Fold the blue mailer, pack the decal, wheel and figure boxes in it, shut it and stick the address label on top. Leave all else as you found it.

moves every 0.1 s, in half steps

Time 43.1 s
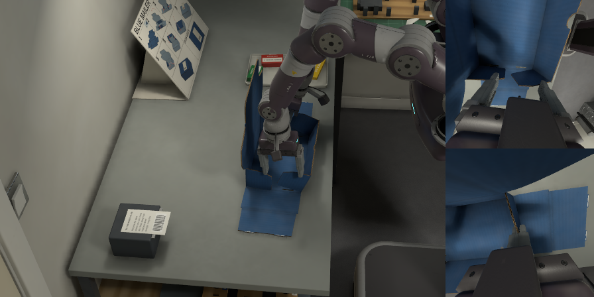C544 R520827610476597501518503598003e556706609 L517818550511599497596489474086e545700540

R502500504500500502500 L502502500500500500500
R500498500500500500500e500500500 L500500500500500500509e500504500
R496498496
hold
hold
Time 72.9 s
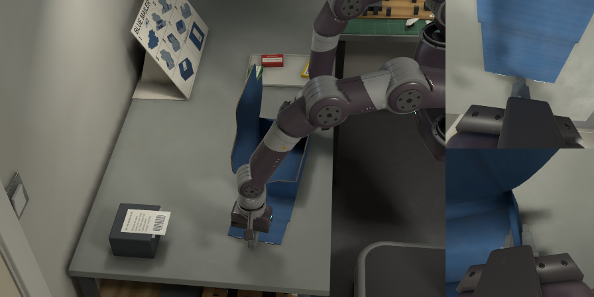C544 R515832603454588513528500596014e558714598 L495837506499600499596501473000e536723509

L505492512
L507482515
L509472519
L512460525
L513450535
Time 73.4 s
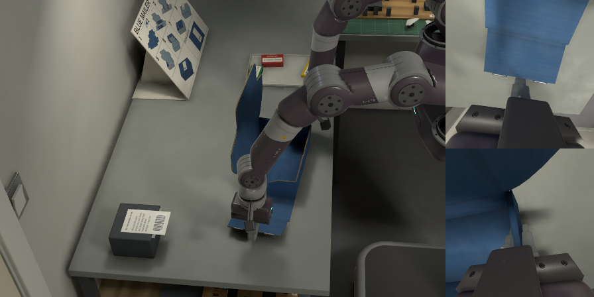C544 R515832603454588513528500596014e558714599 L495830508498600499596501473000e537717511

L518446550
L520454554504500496500
L505494508514500497500
L489536455524500496500
L483566435533500494500
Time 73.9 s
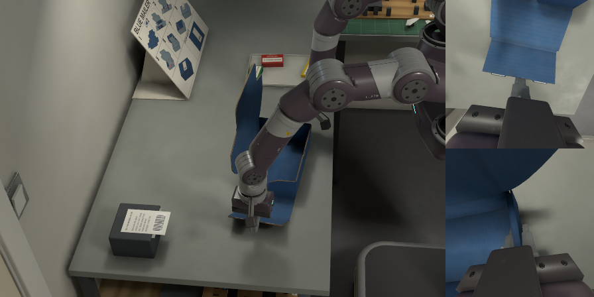C544 R515832604454588513528501596014e558714598 L495828508501599510597502474000e537713509

L486570447532500496500
L494546473520500500500
L499516492
hold
hold
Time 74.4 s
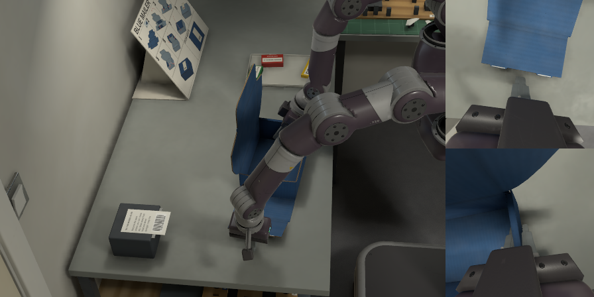C544 R515832603454588513527501596014e558714598 L494836503502597522597504474000e537726499

L500500502500500500500
hold
L503498508506500498500
L508494521518500497500
L512490533528498496500
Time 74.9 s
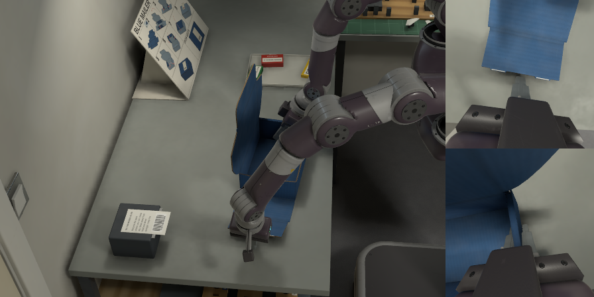C544 R515832603454588513527501596014e558714598 L495835506503595530597505475000e537727498

L511484541530498496500
L515478545526498498500
L520478556520500498500
L525482562512500497500
L525480564
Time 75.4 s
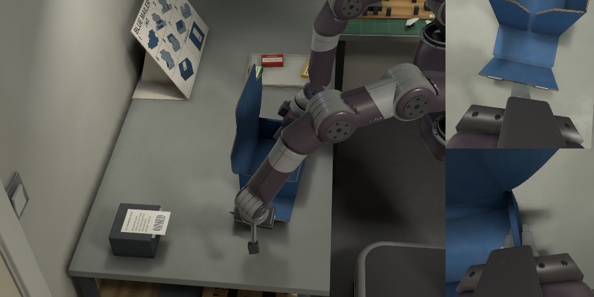C544 R515832603454588513528501596014e558715599 L498828517504588547597508478000e538724498

L529480564499480486500
L526464558497446466500
L518444548494418453500
L518444550490408447500
L514454551488404447530
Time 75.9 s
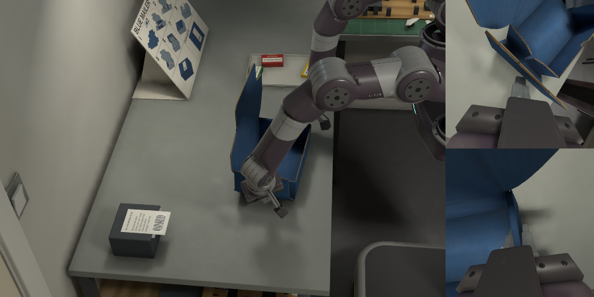C544 R515832603454588513528501596014e558715598 L504818531507589544590475536000e538710507

L510464547488404449500
L513480545486404451538
L509490545484404453500
L508502549483426465496
L508510553485462485500
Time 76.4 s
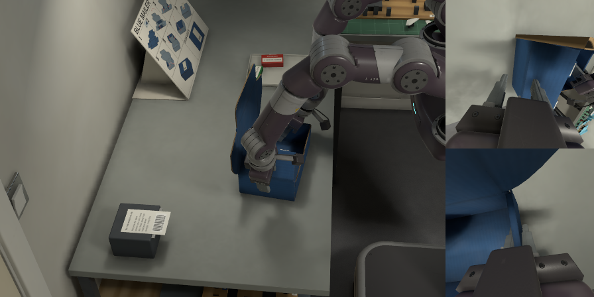C544 R515832603454588513528501596014e558714598 L506815543510592537526462589049e539704518

L506516553488490499494
L504524546490500503500
L503524534494500502500
L503514516
hold
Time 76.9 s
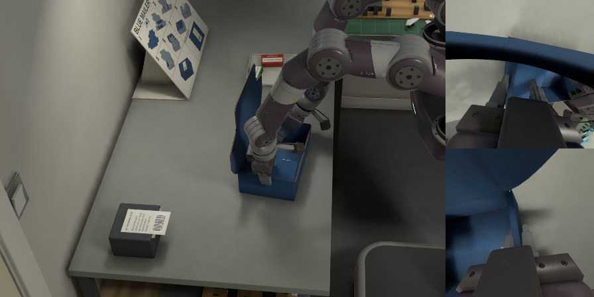C544 R515832603454588513528501596013e558714598 L507819551509595531525468591046e539706527

hold
L498514504477500506495
L496524504459502511488
L496530504457502513500
L496538504467500512493
